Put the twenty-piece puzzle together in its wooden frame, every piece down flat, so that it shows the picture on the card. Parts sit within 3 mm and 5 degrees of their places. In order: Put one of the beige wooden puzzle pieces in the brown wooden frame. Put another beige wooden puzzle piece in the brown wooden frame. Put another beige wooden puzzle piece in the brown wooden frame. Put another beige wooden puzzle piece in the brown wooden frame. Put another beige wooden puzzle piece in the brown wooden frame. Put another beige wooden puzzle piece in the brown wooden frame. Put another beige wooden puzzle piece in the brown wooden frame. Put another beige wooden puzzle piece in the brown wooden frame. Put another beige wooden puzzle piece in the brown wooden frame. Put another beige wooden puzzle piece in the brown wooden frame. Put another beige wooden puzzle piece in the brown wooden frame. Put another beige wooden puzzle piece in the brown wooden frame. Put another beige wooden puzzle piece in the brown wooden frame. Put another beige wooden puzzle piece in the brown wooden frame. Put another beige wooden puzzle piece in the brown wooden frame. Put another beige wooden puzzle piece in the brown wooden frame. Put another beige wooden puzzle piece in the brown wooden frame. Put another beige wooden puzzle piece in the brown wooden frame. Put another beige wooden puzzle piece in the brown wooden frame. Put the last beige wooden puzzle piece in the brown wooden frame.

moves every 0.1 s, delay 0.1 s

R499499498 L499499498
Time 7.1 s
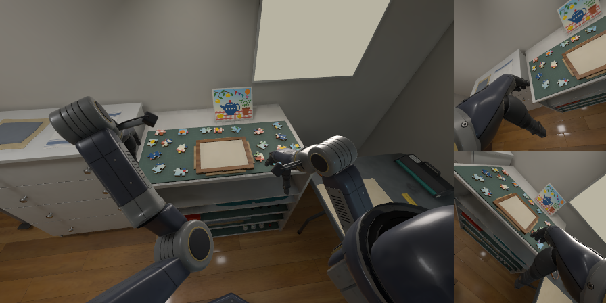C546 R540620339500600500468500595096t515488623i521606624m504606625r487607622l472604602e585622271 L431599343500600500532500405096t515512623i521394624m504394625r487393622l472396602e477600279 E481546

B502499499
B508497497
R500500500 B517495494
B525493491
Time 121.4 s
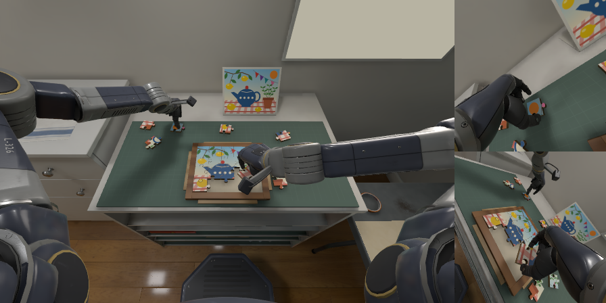C554 R512622317499600502442498582027t515518624i515575625m506543569r490541561l479540555e605549294 L447636389500600502499502400032t515486624i515420626m506457574r490459566l478461559e407547306 E500554

R455524501500459501500e465490526 L489506501500510500500
R463524501500464501500e461485524 L493504500500506500500
R471522501500471501500e457482521 L497503499501503500500
R480518502501479501500e465488515 L499501499501501500500
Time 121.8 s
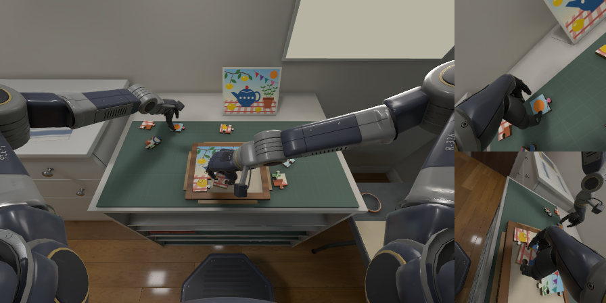C554 R493632317499600500406499535027t515518624i515575625m506543569r490541561l479540555e589545306 L443639390500600502485502401032t515486624i515420626m506457574r490459566l478461559e402551303 E500554

R487515502501486502500e477501510 L500501498500501500500
R493511501500491501500e491509506
R497508499500495501500
R499505498500497501500
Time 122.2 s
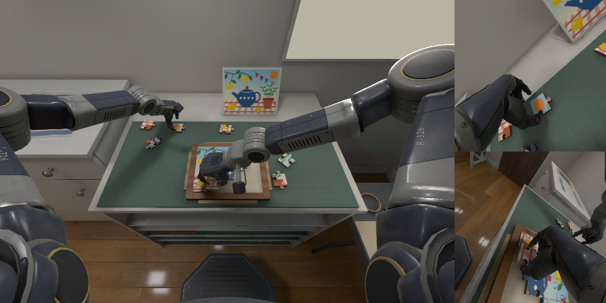C554 R487638318498600500401498516027t515518624i515575625m506543569r490541561l479540555e578543311 L442639390500600503484503401032t515486624i515420626m506457574r490459566l478461559e402552303 E500554

R500502499
hold
hold
hold
hold
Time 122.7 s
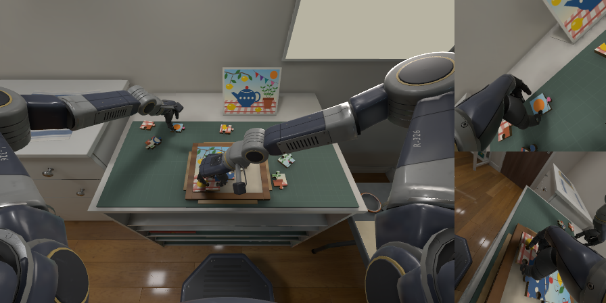C554 R487639318497600500401497514027t515518624i515575625m506543569r490541561l479540555e579546311 L442639390500600503484503401032t515486624i515420626m506457574r490459566l478461559e401552303 E500554

hold
Rt501505500
hold
R502500498 L502499498
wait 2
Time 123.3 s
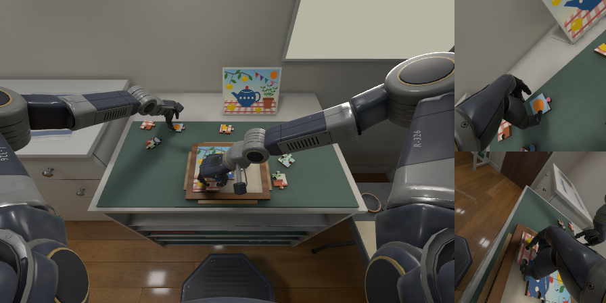C554 R487640318497600500401497514027t515518625i515575625m506543569r490541561l479540555e579546311 L443639390500600503484503401032t515486624i515420626m506457574r490459566l478461559e402552303 E500554

L501499499
hold
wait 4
L500504499
R501500499500499500500 L500509499
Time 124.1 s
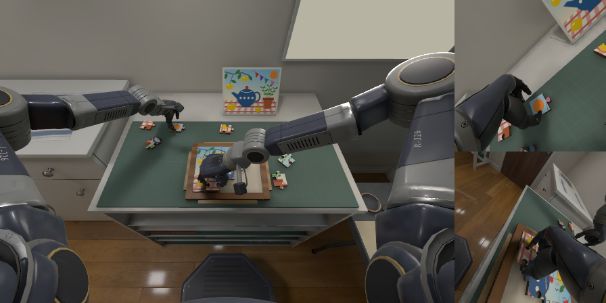C554 R487640318497600500401497514027t515518625i515575625m506543569r490541561l479540555e579546311 L443639390500600503484503401032t515486624i515420626m506457574r490459566l478461559e402552303 E500554

L500511499
R501501499 L501510499
L501508499
R500502499 L500505499
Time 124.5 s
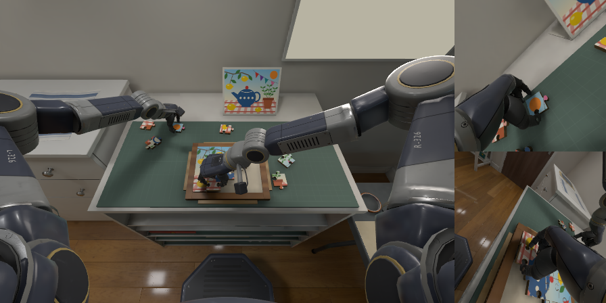C554 R487640318497600500401497513027t515518625i515575625m506543569r490541561l479540555e580547311 L443644390500600503484503401032t515486624i515420626m506457574r490459566l478461559e402556304 E500554

R500502499
R500501498 L501500499
hold
R501500498
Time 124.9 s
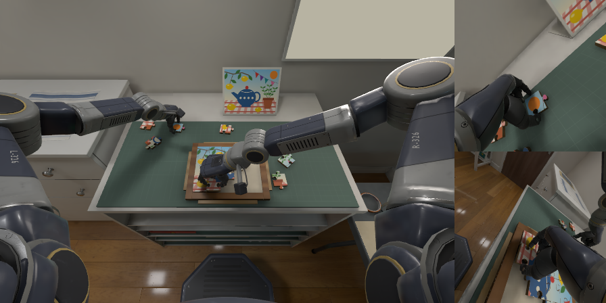C554 R487641318497600500401497513027t515518625i515575625m506543569r490541561l479540555e580548311 L443646390500600503484503401032t515486624i515420626m506457574r490459566l478461559e402557304 E500554

hold
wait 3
Rt500503500i500497500 Lt500495500i500505500
Rt499500500i500499500 L501500498
Rt500498500i500502500 Li500506500
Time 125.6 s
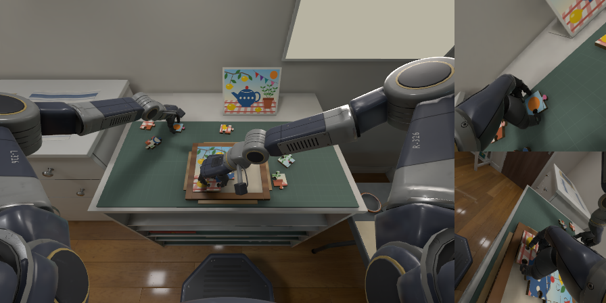C554 R487641318497600500401497513027t515517625i515575625m506543569r490541561l479540555e580548311 L443646390500600503484503401029t515484624i515423626m506457574r490459566l478461559e402557304 E500554

Rt500497500i500503500 Lt500501500i500502500
Ri500503500 Lt501496500i501506499m500500498r500500499l500500499
Li501505499m500500497r500500497l500500498
Ri500502500 Lt501495499i501505499m500500497l501500497
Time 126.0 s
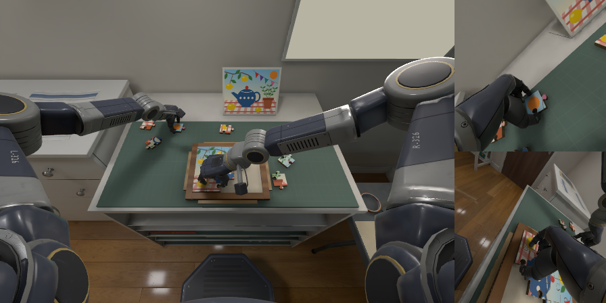C554 R487641318497600500401497513031t515515625i515578625m506543569r490541561l479540555e580548311 L443646390500600503484503401027t515483624i515425626m506457573r490459565l478461559e402557304 E500554

Lm500500497r500500497
Ri500502500 Lm500500497r499500497l500499498
Lr499499498
hold
hold
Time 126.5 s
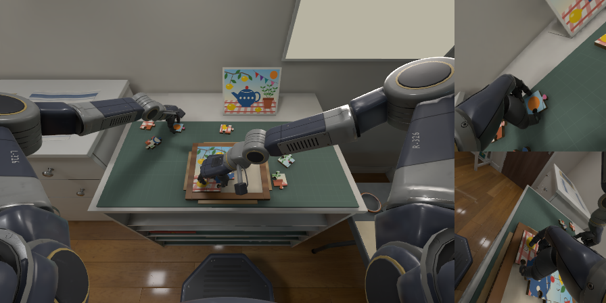C554 R487641318497600500401497513033t515514625i516579625m506543569r490541561l479540555e580548311 L443646390500600503484503401027t515483624i516425625m506456569r490459561l478460555e402557304 E500554

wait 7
Ri501500500
hold
hold
R500496499i500499500 L500492499
R501492499 L501485499
R504490499501502500500i499499500m500500502r500500502l500500501 L504480497500502500500e500489500
R509489501501505500500i499500500m500500504l500499503 L509479495500505500500
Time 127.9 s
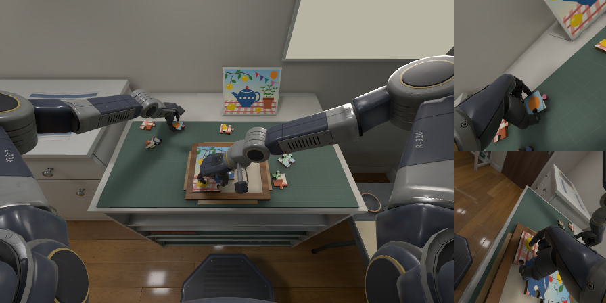C554 R488639318497600500401497514032t515514625i516579625m506543569r490541561l479540555e581547311 L443642390500600503484503401027t515483624i516425625m506456569r490459561l478460555e402555303 E500554

R519491505500511500500m500500504r500499503e514487491 L519482490500509500500
R530493508500518500500m500500503r500500502l501499503e524493486 L530487486500514500500
R542496512500524500500r500500502 L542492481500521500500
R551498515500528500500m500500501r500500502 L552495477500526500500
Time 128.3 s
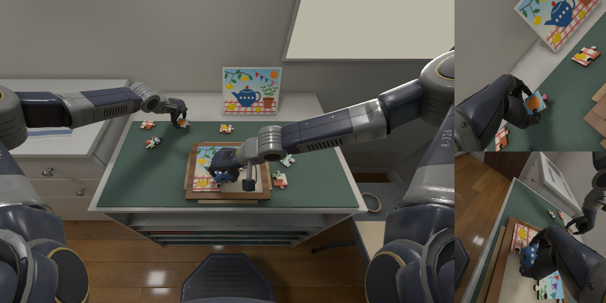C554 R498635322498600501406497534032t515514625i515579625m506543573r490540564l479539559e587541307 L453635386501600503466503406027t515483624i516425625m506457569r490459561l478460555e401551303 E500554

R556499518500528500500 L557498475500529500500e508516507
R558499519500527500500 L558499474500530500500e511518510
R557500518500524500500 L557499474500529500500e516521511
R556500518500521500500 L556499474500529499500e521523513
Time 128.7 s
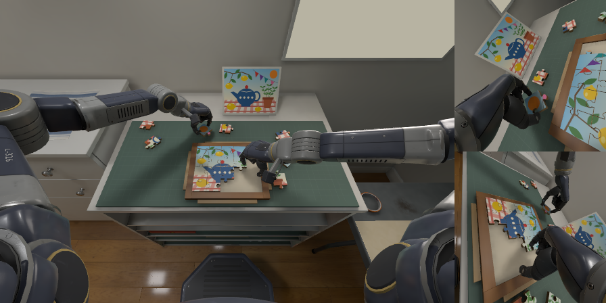C554 R523634330498600502429497570032t515514625i515579625m506543574r490540566l479539559e608548291 L478634375501600502429502430027t515483624i516425625m506457569r490459561l478460555e403557305 E500554

R557500519500519499500 L556500474500530499500e526524514
R557500519500516499500 L556500475500529500500e532522515
R554499518500512499500 L553501476500527500500e535519514
R549499516500509500500e506488482 L548502478500525500500e537516512
